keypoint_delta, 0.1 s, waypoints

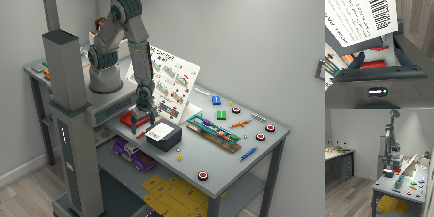R -89 1078 1412, -8 99 10, -79 0 -62, 92. Base. Camera 1134, 0 57 82, 100 0 0

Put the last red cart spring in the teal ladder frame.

R501516501499500501500500499 B500500499
